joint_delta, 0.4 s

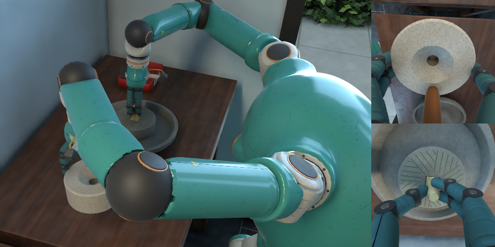R joints 102 72 -59 115 -83 94 153, 470 -182 901, 3 5 -100, -9 100 5, 6, tips 0 -15 144, 12 5 145, -12 11 146. L joints 140 71 -96 104 -63 88 53, 477 175 979, -6 1 -100, 99 -12 -6, 110, tips 0 64 147, 12 -64 147, -12 -63 147. Torso joints 376. Base. Camera 222 827 1660, 8 -79 -61, -99 -15 6

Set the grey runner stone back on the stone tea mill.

R497501499503498498501510t500494500i500506500m500506500 L505500502498504506500485t500461500i500531502m500530502
